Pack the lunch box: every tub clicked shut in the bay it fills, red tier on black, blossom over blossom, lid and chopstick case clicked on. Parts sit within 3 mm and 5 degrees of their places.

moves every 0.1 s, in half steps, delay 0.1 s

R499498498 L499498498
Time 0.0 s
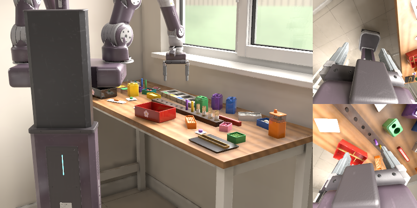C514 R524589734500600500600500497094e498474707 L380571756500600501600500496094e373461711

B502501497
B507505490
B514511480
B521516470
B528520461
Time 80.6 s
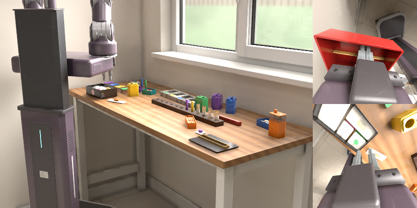C514 R432603813500600500599500513023e435484781 L334595826500600500563500422004e340472804

R536502448500444500500
R538508444499444498500
R538516444499446498500
R536530448500448500500
R529542458500454500500
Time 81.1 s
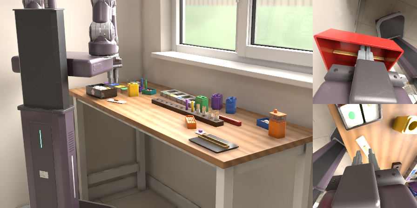C514 R442605799500600500580500560023e442482777 L334595826500600500563500422004e340472804

R519552473499464498500
R509552486499476498500
R502540493502488499500e503538510 Le498500501
R500522497e500524500
R500508497e500510493 Le500500500
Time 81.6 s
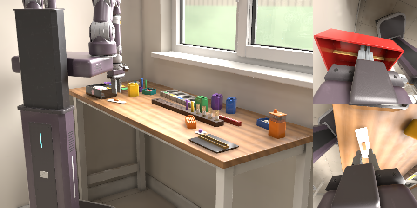C514 R446618793500600500559500581023e445492782 L334595826499600500563501422004e340472804

R500500497500500500500e500504493 Le498500501
Re499502498
R500498500
hold
hold
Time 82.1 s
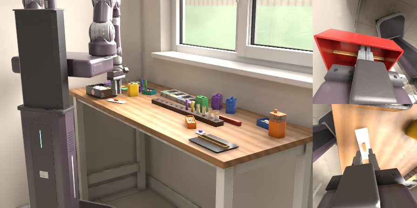C514 R446619793500600500559500581023e445494781 L334595826499600500563501422004e340472805

hold
R499512498e499514498 Le498500501
R497528500e497530500 Le497498502
R497536500e497538500 Le498498504
R499536498
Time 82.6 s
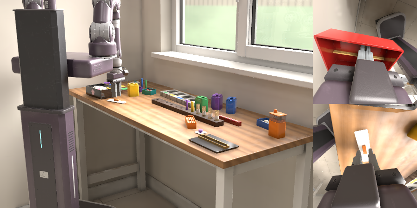C514 R446623793500600500559500581023e445497781 L334595826500600500563500422004e340472805

R499528498
R500514497
R500504497
hold
hold
hold
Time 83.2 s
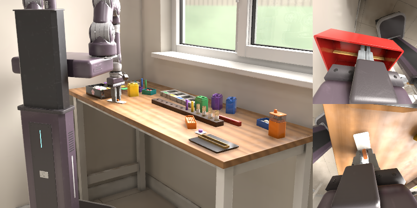C514 R445628794500600500559500581023e445503782 L334595826499600500563500422004e340471805

hold
hold
R502500499
hold
hold
hold
R500498497500500500477
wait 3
R502490499 L503496498
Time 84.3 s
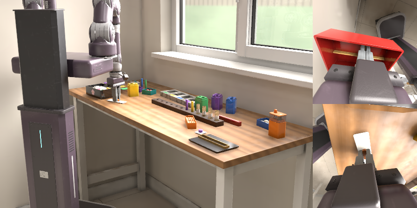C514 R445628794500600500559500581011e445503782 L334595826499600500563500422004e340471805

R502476499 L509498498
R502454499 L519498498
R500430497 L529498498
R505414494 L540498500
R512408486499502498500 L551500501
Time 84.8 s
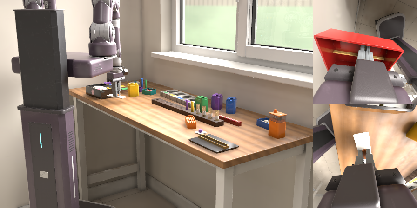C514 R446619794501600500559499581011e444494778 L338595826499600500563501422004e343471806

R530422467497506500500 L561500504
R554444442498510501500 L571502504
R574466422500516500500 L576502505
R585482410499520498500 L579502505
R587494406499520498500 L578500506
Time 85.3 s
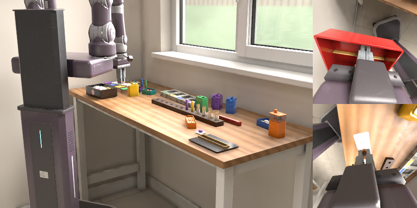C514 R456602783500600501565500576011e451478763 L354597828499600500563501422004e354472808

R584498406499522498500 L576502505
R583496407499524498500e557496442 L575502506500500497500
R584496406497526500500e555498436 L575502506
R584498406497526500500e551502434 L575502506
R583498407499526498500 L578502506
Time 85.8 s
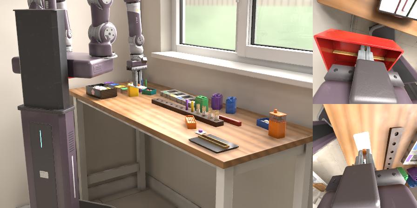C514 R478601759500600501579500561011e468476749 L375598830500600500563501422004e368474808

R583498407499526498500 L578502506
R583496407498528497500 L575502506
R582498406496528498500 L575502506
R582498406497528500500 L576502508
R583498407499526498500 L574502509
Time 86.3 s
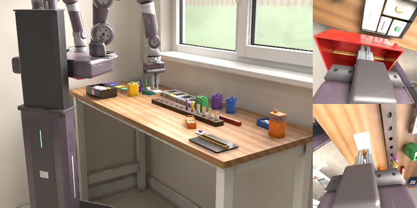C514 R500601736500600500592500539011e480477732 L396599832500600500563500422004e381478807

R583498407499526498500 L574502509
R582498406499524498500 L576504508
R583498404497522500500 L573506507
R583500404497522500500 L566508508
R583502404499520498500 L558510507
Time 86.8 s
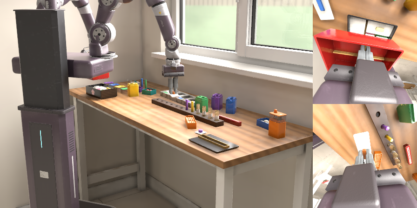C514 R523600712500600501598500518011e490483717 L416600834500600500563500422004e392484806

R575506413498516497500 L545512503
R564512426498512497500 L531514501
R545516446 L517514502
R524516469499502498500 L507508502
R509512486 L500504500
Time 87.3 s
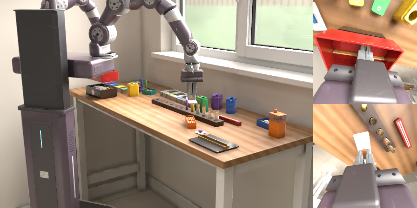C514 R541603692500600500600500505011e498493705 L428604835500600500563500422004e399490807

hold
hold
hold
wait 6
R496498501 L494498502
R494496499
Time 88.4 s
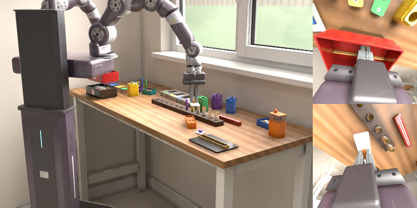C514 R543605690501600499600499505011e500495704 L428605835500600500563500422004e399491807

hold
R497498500
hold
L496498498
R492504489 L491506494
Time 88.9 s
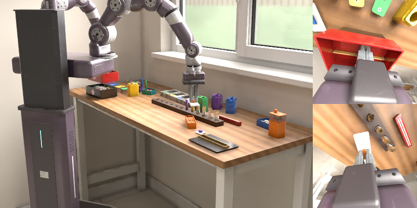C514 R542605690501600499600499505011e499495704 L427605835500600500563500422004e399491807

R483514478 L484516489
R481536474501502502500 L483526488
R482556476 L487532492
R488560484 L492532496
R495550494 L496524498
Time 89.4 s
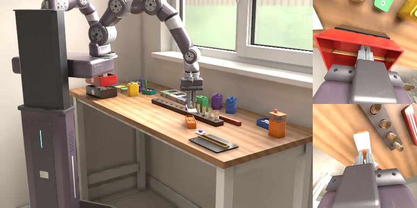C514 R539612685499600500600501504011e501500700 L425611834500600500563500422004e399494808

R496536498 L497520500
R496526501 L497518500
R497520500 L497510500
R497518500
R497520500 L497504500
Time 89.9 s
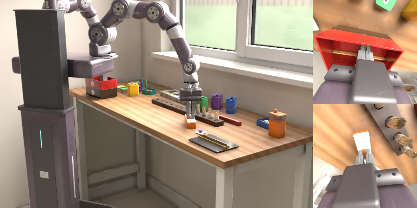C514 R539622684500600500600500504011e503508699 L425615834500600500563500422004e401497810

L499500498
hold
hold
L502498499
hold
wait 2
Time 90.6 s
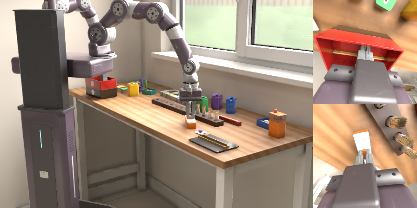C514 R539622684500600500600500504011e503508699 L424615833500600500563500422004e401497809

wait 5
L502498499500500500510
L502498499500500500509
hold
hold
R498512501 L499496498
R498498501 L499490498
R498476501 L499478498
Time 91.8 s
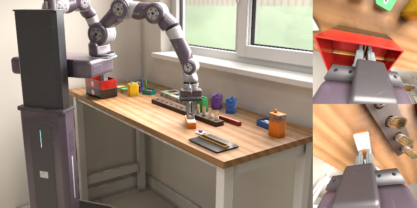C514 R539622684500600500600500504011e503508699 L424615833500600500563500422013e401497809

R498448501 L497466500
R497418500 L493458500
R494398502 L493456500
R487392510 L493456500
R476402528501496502500 L487460500500498500500
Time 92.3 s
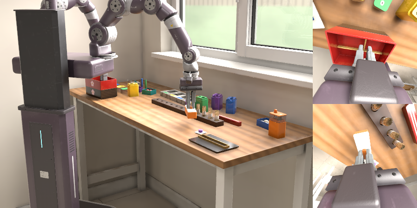C514 R539607685500600500600500504011e498496701 L424606834501600500563500422013e398490807

R457422550501494502500 L477466503500494500500
R436446574501492502500 L461474505500486500500
R422470589501490502500 L448484507500478500500
R418486594501490502500 L439490506500472500500
R418492597501490502500 L438494504500470500509
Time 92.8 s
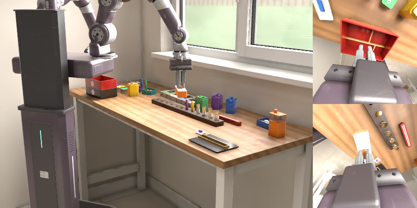C514 R526590700501600499600499510011e485478712 L417598834501600501570500429013e391483806

R416496598501488502500 L439496506501466502500
R417496596501488502500 L440498507500464503500
R417496596501488502500 L441500505498462501500
R415496597503486500500 L444500505500462500500
R415496597503486500500e465480549 L444500505500462500500e482496503
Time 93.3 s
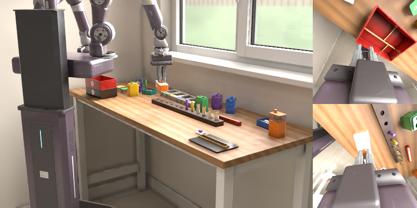C514 R505589725500600499598500520011e473470726 L401597836500600500589500455022e382479808

R415496597502486503500 L446498505500462500500
R418496597502486503500 L448498504500462500500
R416498598504486502500 L447500503500462500500
R415496597503486500500 L448500504501462502500
R412496596501484502500 L448500504501460502500
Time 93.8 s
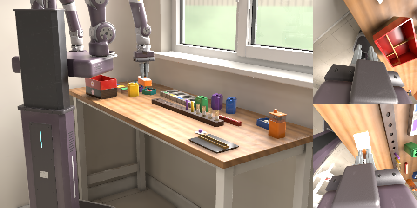C514 R484588751501600499595500532011e462466739 L387598838501600500599499489022e374477810

R415496597502484503500 L448498504500460500500
R415498597502486503500 L448498504500462500500
R414498595502486503500 L448500504498462501500
R414496595502486503500 L448500504498462501500
R414496595502486503500 L448500504501462502500
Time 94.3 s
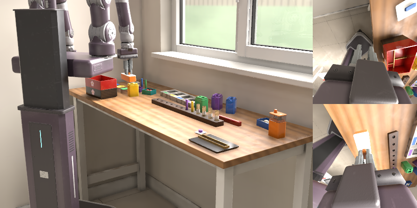C514 R462588776501600499589499545011e451467752 L373598839501600500597499525022e365477812

R416498594502486503500 L445498504501462502500
R415498597502488503500 L445498504500464500500
R415498597502488503500 L444498505500464500500
R417496596501488502500 L441500505501464502500
R417496596501490502500 L441498505501466502500
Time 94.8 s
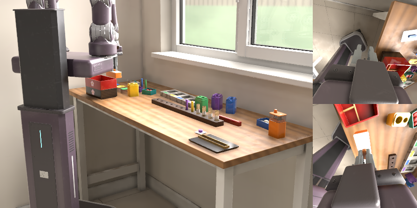C514 R440587801501600499584500555011e440471766 L358598841501600500582499557022e356477813

R417498593502492503500 L444498505500472500500
R422498586504492502500 L448498504498476501500
R434498575503492500500 L457500503500482503500
R451498557 L470498500501488502500
R471498535501498502500 L482498499501492502500
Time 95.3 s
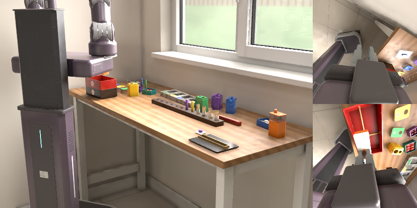C514 R420587825501600499579500562011e429480779 L344598843500600500565500576022e347477814

R485496516
L499498498
R500498500 L500496497500500500500
L500498497
hold
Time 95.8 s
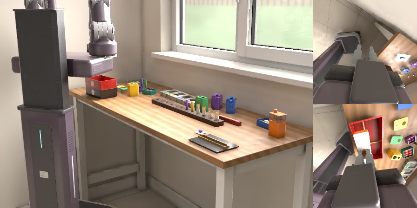C514 R415587830500600500578500562011e427482782 L341598843500600501563500578022e345477813

hold
hold
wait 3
R504498495 L503496498
L505496496
hold
